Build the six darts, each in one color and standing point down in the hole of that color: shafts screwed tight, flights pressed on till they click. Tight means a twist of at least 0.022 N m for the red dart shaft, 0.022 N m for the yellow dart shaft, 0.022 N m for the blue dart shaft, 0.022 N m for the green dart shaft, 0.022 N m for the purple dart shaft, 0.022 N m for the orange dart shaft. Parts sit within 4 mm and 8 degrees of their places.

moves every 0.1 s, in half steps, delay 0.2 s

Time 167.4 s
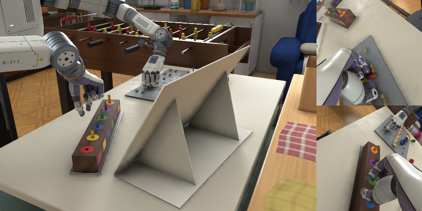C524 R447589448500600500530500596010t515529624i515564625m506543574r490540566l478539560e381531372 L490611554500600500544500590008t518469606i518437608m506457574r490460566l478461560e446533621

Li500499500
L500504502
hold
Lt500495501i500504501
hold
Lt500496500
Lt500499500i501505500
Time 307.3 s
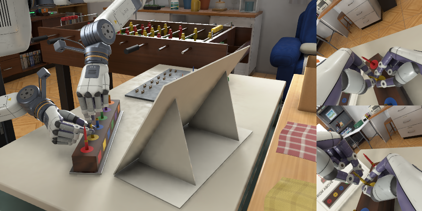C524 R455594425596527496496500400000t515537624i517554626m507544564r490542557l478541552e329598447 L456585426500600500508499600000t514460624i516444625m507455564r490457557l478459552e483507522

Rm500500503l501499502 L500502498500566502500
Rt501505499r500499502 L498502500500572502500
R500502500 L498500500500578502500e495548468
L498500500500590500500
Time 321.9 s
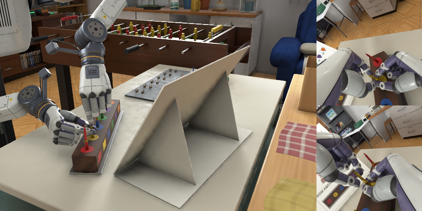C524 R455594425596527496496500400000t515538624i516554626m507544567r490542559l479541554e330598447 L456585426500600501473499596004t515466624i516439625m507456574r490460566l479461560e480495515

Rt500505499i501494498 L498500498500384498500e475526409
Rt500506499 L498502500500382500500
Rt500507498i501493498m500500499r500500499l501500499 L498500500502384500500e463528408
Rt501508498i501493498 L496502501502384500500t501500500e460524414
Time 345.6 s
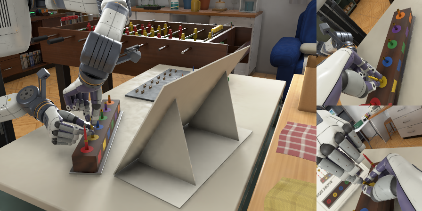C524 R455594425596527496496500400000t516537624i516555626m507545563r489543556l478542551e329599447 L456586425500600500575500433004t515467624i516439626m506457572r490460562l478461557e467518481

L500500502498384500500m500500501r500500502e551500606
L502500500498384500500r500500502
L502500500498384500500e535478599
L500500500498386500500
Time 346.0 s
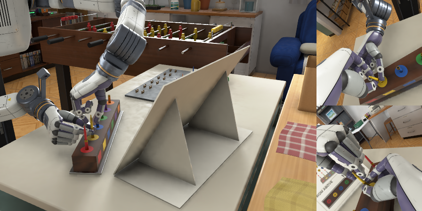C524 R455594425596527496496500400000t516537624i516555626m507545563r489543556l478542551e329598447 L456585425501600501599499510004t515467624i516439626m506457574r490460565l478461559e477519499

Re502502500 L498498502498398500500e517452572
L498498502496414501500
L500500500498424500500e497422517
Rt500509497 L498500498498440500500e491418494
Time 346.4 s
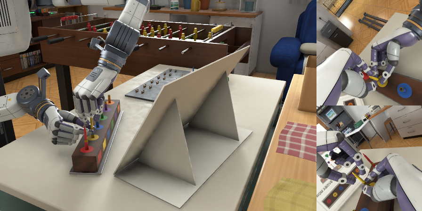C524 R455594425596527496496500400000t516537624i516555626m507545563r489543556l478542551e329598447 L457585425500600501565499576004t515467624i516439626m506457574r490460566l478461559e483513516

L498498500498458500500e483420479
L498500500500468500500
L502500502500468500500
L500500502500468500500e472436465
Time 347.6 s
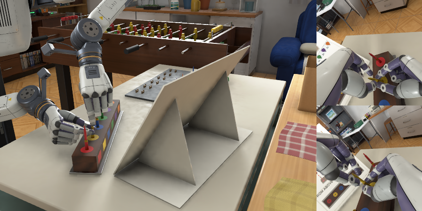C524 R455594425596527496496500400000t515537624i516555626m507545563r489543556l478542551e329598447 L457585425500600500460500592004t515467624i516439626m506457574r490460566l478461559e481499515

L498500500502384500500e470522406
L498502500502382500500e461516402
L498502500502382500500e456514405
L496502501504384499500
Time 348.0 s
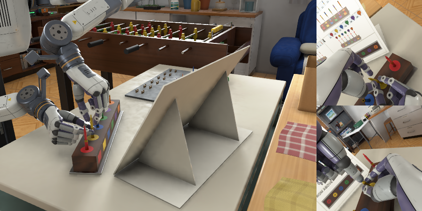C524 R455594425596527496496500400000t515537624i516555626m507545563r489543556l478542551e329598447 L457585425499600499406500533004t515467624i516439626m506457574r490460566l478461559e478506501

L496500501504390499500
L496502501502430502500e476524462
L498500500502472502500
hold
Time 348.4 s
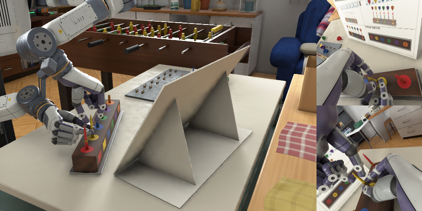C524 R454594425596527496496500400000t515537624i516555626m507545563r489543556l478542551e329598447 L456585425500600499410500457004t515467624i516439626m506457574r490460566l478461559e470512485

hold
hold
L500502502
hold
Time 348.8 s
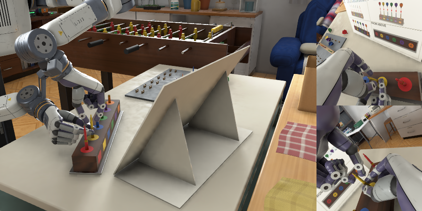C524 R454594425596527496496500400000t515537624i516555626m507545563r489543556l478542551e329598447 L456585425500600500412500453004t515467624i516439626m506457574r490460566l478461559e469512483

Rt502509497
hold
hold
Lt500496500i500506500
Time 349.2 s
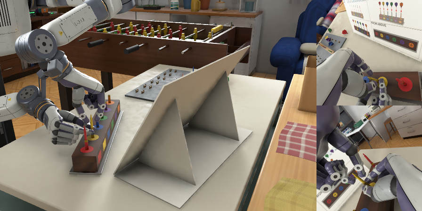C524 R454594425596527496496500400000t515537624i516555626m507545563r489543556l478542551e329598447 L456585426500600500412500453004t515467624i516439626m506457574r490460566l478461559e469513483

hold
Lt500496500i501507500
Lt500496500i501507499
Lt500498500
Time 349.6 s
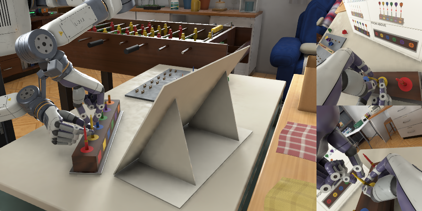C524 R454594425596527496496500400000t515537624i516555626m507545563r489543556l478542551e329598447 L456585426500600500412500453000t515464624i516444626m506457574r490460566l478461559e469513483

Lt501496499i501505498m500500499
Lt501492497i502508497m500500497r500500497l500500498
Lt501489496i502510496l501500497
Lt501489496m500500497
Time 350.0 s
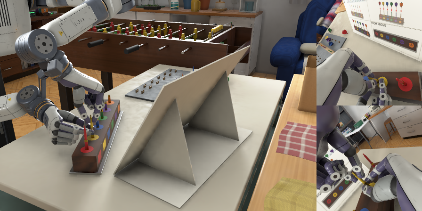C524 R454594425596527496496500400000t515537624i516555626m507545563r489543556l478542551e329598447 L456585426500600500412500453000t515463625i516446626m506457574r490460566l478461559e469513483

Lt501491497i501509497m500500497r500500497l501499498
L500500500500524500500t500495498i500506498m500500497l500500498
L500500500500566500500t500496499i500505499m500500497r500500497l500500498
L502500502498600500500r499499498l500499498e529462551
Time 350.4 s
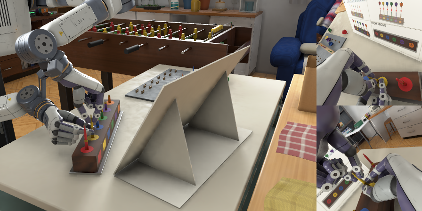C524 R454594425596527496496500400000t515537624i516555626m507545563r489543556l478542551e329598447 L456585425500600500411500454000t515462624i517446626m506457570r490460562l479460556e469513483

L500498502498612500500i501506498l500499499
L500500500500614500500t501493498i501507497m500499499
L500500500500614500500t501492497i501507497m500499498r500499499l500500499e534472587
L502500500498614500500t501491497i502508497r500499498
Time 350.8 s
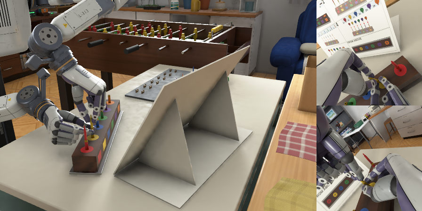C524 R454594425596527496496500400000t515537624i516555626m507545563r489543556l478542551e329599447 L456585425500600500402500522000t515463624i516447626m506457568r490459560l479459554e474506493

L500500500498614500500t500490497i501509497m500500497l500499498e525476589
L500500500498608502500t500490497i502510497r500499498
L500500500500602502500m500499498r500499498e503458546
L500500500500592502500i502511496l500500499
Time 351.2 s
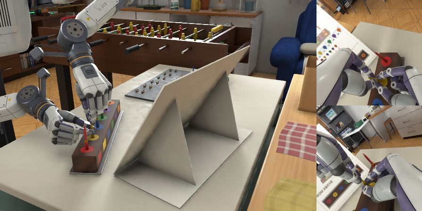C524 R455594425596527496496500400000t515536624i516555626m507545563r489543556l478542551e329599447 L456585425501600501448500585000t516462624i516446626m506456565r490458558l478459552e480502510

L502500498498568502500m500499499r500499499
L502498498498548502500
L502500500498536502500
L504500497498532500500e496494493
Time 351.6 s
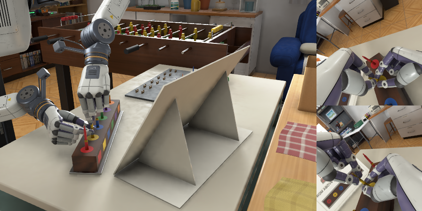C524 R454594425596527496496500400000t515536624i516554625m507545563r489543556l478542551e329598447 L456585425500600501504499600000t515462624i517447626m506455563r490457556l478458551e479492515

L504500497498532498500
L502500500500536500500
L500500502500544500500e529602541
L500500500500560500500
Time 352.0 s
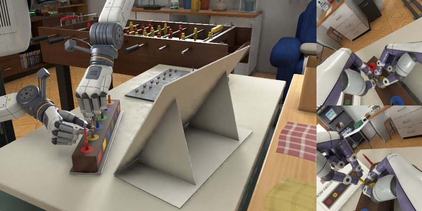C524 R455594425596527496496500400000t515536624i516554625m507545563r489543556l478542551e329598447 L456585425500600500527500596000t516462624i517447626m506454563r490457556l478459551e479490513

L500500500500572500500
L500500500500586500500
L500500498500598500500e489552445
L498500498500610500500
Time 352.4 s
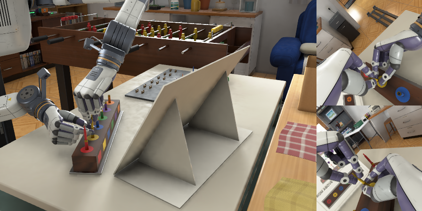C524 R455594425596527496496500400000t515536624i516554625m507545563r489543556l478542551e329598447 L456585425500600500565500576000t516462624i517447626m506454563r490457556l478459551e483510519

L498500498500616500500e470522404
L498500498500614500500
L500500498500616498500e454498397
L500500500502614498500
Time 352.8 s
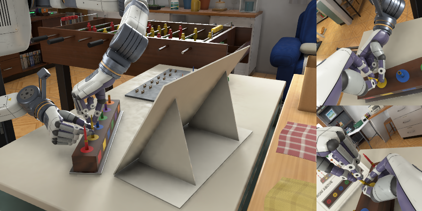C524 R455594425596527496496500400000t516536624i516554626m507545563r489543556l478542551e329598447 L456585425499600499600501508000t515462624i517447626m506454563r490457556l478459551e479519505

L500498500501614496500
L500500500501614496500e452486426
L502498500501616496500
L502498498501592496500
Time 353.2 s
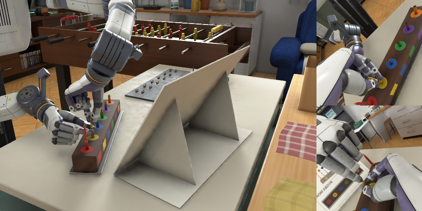C524 R454594425596527496496500400000t516536624i516554626m507545563r489543556l478542551e329598447 L456585425498600499575501434000t515462624i517447626m506454563r490457556l478459551e470520486

L502498498501548496500
hold
hold
hold
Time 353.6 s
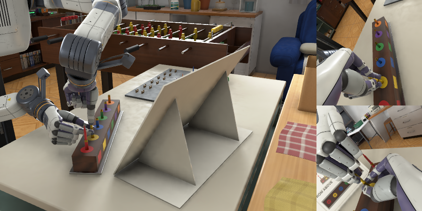C524 R454594425596527496496500400000t516536624i516554626m507545563r489543556l478542551e329598447 L456585425499600500532500405000t515462624i517447626m506454563r490457556l478459551e465517477

hold
Lt501492498i501508498
Lt500497499i500503499
Lt500501500i500499500
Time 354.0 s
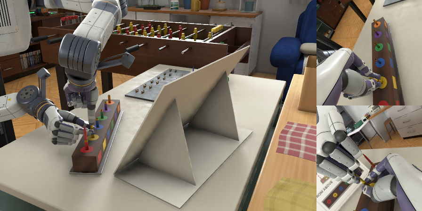C524 R454594425596527496496500400000t516536624i516555626m507545563r489543556l478542551e329598447 L456585425500600500532500405000t515462624i517447626m506454563r490457556l478459551e464517477

Lt500504500i500497500
Lt500505500i499492501
Li499492501
Lt500501500i499492500
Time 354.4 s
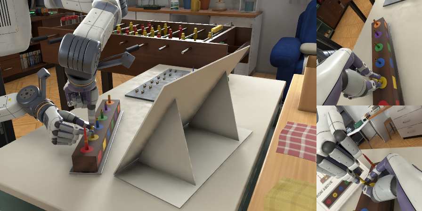C524 R455594425596527496496500400000t516537624i516555626m507545563r489543556l478542551e329598447 L456585425500600500532500405000t515465624i516446626m506455563r490457556l478459551e464517477

Li499492499
Li500496498m500501502r500501501l500501501
Li500499499m500499504r500500503l501501504
L500500500500494500500m500500505r500501504l500501503
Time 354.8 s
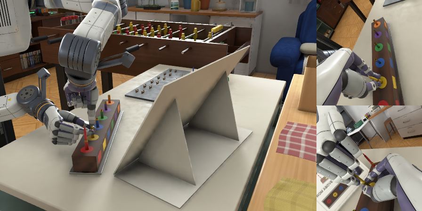C524 R455594425596527496496500400000t515537624i516555626m507545563r489543556l478542551e329598447 L456585425500600500532500405006t515467624i516439626m507455563r490457556l478459551e464517477

L500500500500458500500m500501507r500503505l501501506e509500512
Re500502500 L500500500500418500500m500502506r500502506
L502500500498396500500m500501503l501501504
L502502500498392502500m500500502r500499503e544512566
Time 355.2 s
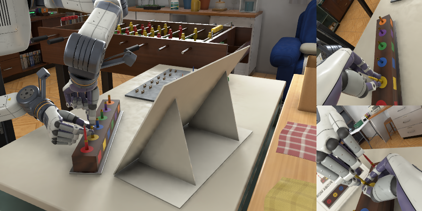C524 R454594425596527496496500400000t515537624i516555626m507545563r489543556l478542551e329598447 L456585425500600500550500413005t515467624i516439626m507456570r490459561l478460556e465517478

Rt500509498i502489496 L502500500500390502500m500500502r500500502l500500501
L500500500500390500500l500500501e547500590
L500500500498390500500
L502498502498392500500e541488598
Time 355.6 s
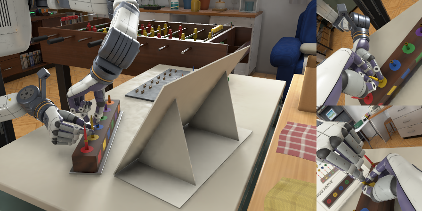C524 R455594425596527496496500400000t515536624i516554626m507545563r489543556l478542551e329598447 L456585425500600501596500472004t515467624i516439626m507456573r490460565l479461559e473519489

L500500502498394502500
Re500500500 L500498500498394500500e524470587
L500498500498398500500
L500498500498408500500e508436547
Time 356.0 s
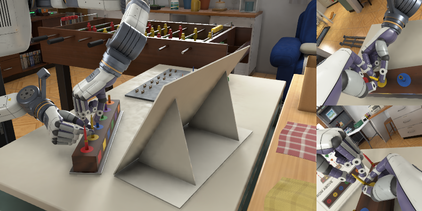C524 R455594425596527496496500400000t515536625i516554626m507545563r489543556l478542551e329599447 L456585425500600501589499546004t515467624i516439626m507456574r490460566l478461560e481518508

L500500500498422500500e498418521
L500498500498442500500
L498498500498456500500
L500500500500462500500
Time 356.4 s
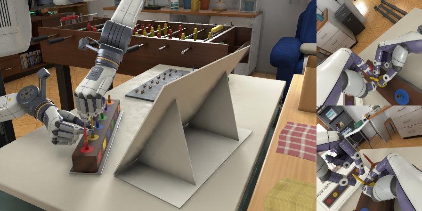C524 R454594425596527496496500400000t515536625i516554626m507545563r489543556l478542551e329599447 L457585425500600500546500589004t515467624i516439626m507456574r490460566l478461560e483506518

L500500502500462500500e479430470
Rt501510496 L498500502500462500500e483450477
L496500503500458500500e503506505
L498502500502450500500e520558528
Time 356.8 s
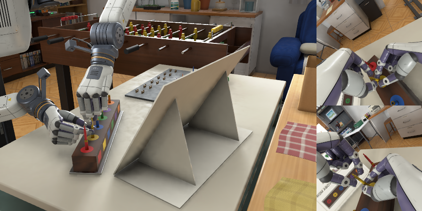C524 R455594425596527496496500400000t515536625i516554626m507545563r489543556l478542551e329599447 L457585425500600500520500598004t515467624i516439626m507456574r490460566l478461560e479492515

L504500499500446500500e523582532
L504500499500444500500
L502500500500426500500
L500498498500406498500
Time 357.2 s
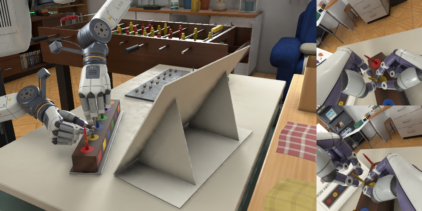C524 R455594425596527496496500400000t515536624i516554626m507545563r489543556l478542551e329599447 L456585425500600500485499599004t515467624i516439626m507456574r490460566l478461560e482499518

L500500498500394498500
L500500500500398498500e482528422
L498500500500432500500
L498500500500470500500
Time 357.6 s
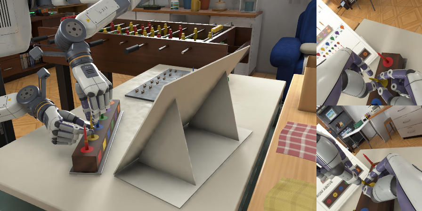C524 R454594425596527496496500400000t515536624i516554626m507545563r489543556l478542551e329599447 L457585425500600500427500569004t515467624i516439626m507456574r490460566l478461560e482508512

hold
hold
Rt502511497 Lt499495500i500505500
Ri502489496
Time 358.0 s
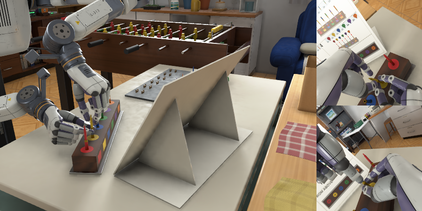C524 R454594425596527496496500400000t515536624i516554626m507545563r489543556l478542551e329598447 L457585425500600499414500551004t515467624i516439626m507456574r490460566l478461560e480511505

Rt502512497 Lt500495500i501506500
Ri502488495 Lt500499500i501506500
Lt500501500i501506500
Lt500496498i500504498
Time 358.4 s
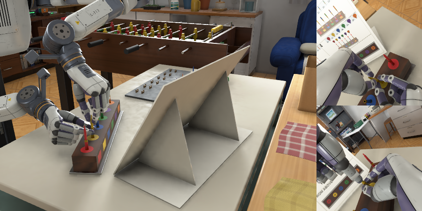C524 R455594425596527496496500400000t515537624i517555626m507545563r489543556l478542551e329598447 L457585425500600499414500552000t515463625i516444626m507456574r490460566l478461560e480511505

Lt501490497i501506497m500500498r500500498l500500498
Lt502485495i502509496m500500497r500500497l501500497
Li502510496
Lm500500497r500500497l501499497
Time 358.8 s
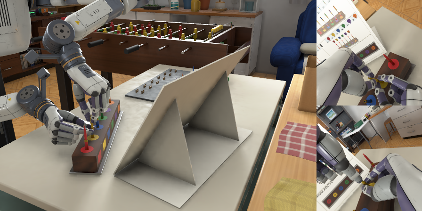C524 R454594425596527496496500400000t515537625i517554625m507545563r489543556l478542551e329598447 L457585425500600500414500552000t515462624i516446625m507456573r490460565l478461559e480510505

Lt501489497i501511496m500500497r500500497
Lm500500497l500500498
L500500500500504500500m500500497r500500497l500500498
L500500500500534500500e508488527
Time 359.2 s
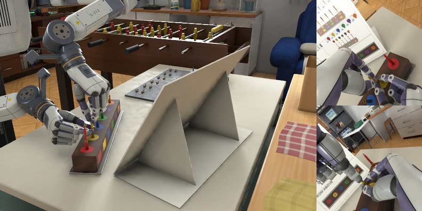C524 R455594425596527496496500400000t515537625i517554625m507545563r489543556l478542551e329598447 L457585425500600500414500552000t515461624i516446625m507456569r490460561l479460555e480511505

L500500500500568500500t502489496m500500497r500499497l500499498
L502500502500588500500
L502500502500592500500m500500497l500499498e510476559
L502500500500590500500m500499498r499499498
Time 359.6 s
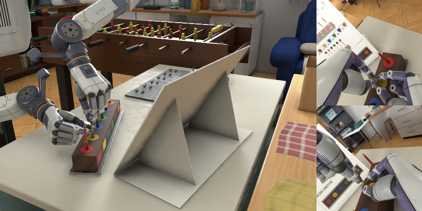C524 R455594425596527496496500400000t516537625i517554625m507545563r489543556l478542551e329598447 L456585425500600500435500576000t515461624i516446625m507456566r490459558l479460553e481509510

L500500500500588500500
L500500500498560500500e499468513
L502498500498528500500m500500499r500498499l500499499
hold
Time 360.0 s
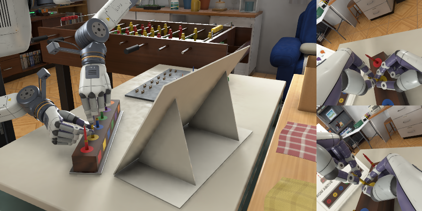C524 R455594425596527496496500400000t516537625i517554625m507545563r489543556l478542551e329599447 L456585425501600501491499600000t515461624i516446625m507455563r490458556l478459551e482503519

hold
L500502500500518502500e494474491
L500502500500536502500
L502500498500544500500
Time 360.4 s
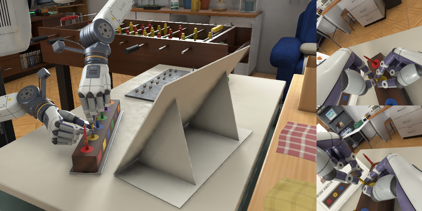C524 R455594425596527496496500400000t516537625i517554625m507545563r489543556l478542551e329598447 L456585425500600500498500600000t515461624i516446625m507455563r490457556l478458551e482500519

L502500498500544500500e506522507
L502500500500548500500
L500500502500554500500
L500500500500562500500
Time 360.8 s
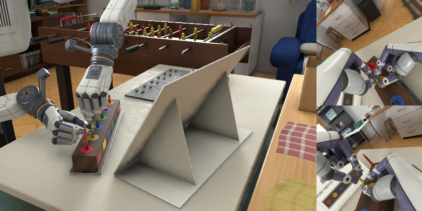C524 R454594425596527496496500400000t516537625i517554625m507545563r489543556l478542551e329598447 L457585425500600500528500596000t515461624i516446625m507455563r490457556l478458551e481497517

L498500500498568500500
L498500500498582500500e496558470
L498502500500598500500
L500500498500610500500e479534417
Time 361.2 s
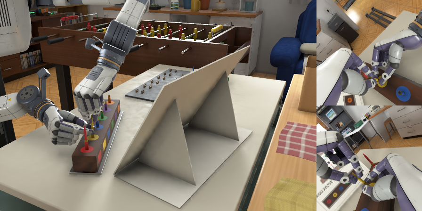C524 R455594425596527496496500400000t516537625i517554625m507545563r489543556l478542551e329598447 L457585425500600500567500574000t516461624i516446626m507455563r490457556l478458551e483512519

L498500498500612500500
L498500498502612500500e461510400
L498500500502610498500
Rt501512496i502489496 L500500500502610498500e451494404
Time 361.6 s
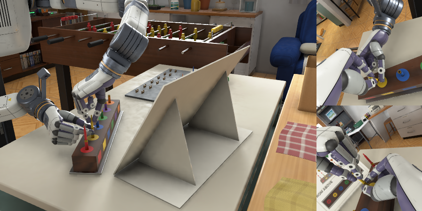C524 R455594425596527496496500400000t516537625i517554625m507545563r489543556l478542551e329599447 L456585425499600499600501507000t517461624i516446626m507455563r490457556l478458551e479520504

L500502500502612498500t498490496
L500500500502610498500e452486428
Re500502500 L500500500501608496500
L500498500501578496500
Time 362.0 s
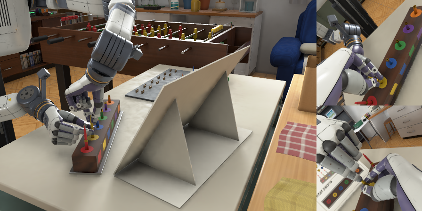C524 R454594425596528496496500400000t516536625i517554625m507545563r489543556l478542551e329598447 L456585425499600499581501442000t518461624i516446626m507455563r490457556l478458551e470520486

Lt496490497i502512495
L504498499502508498500t496492498i502510496
Lt497493498i501508497
Lt499492497
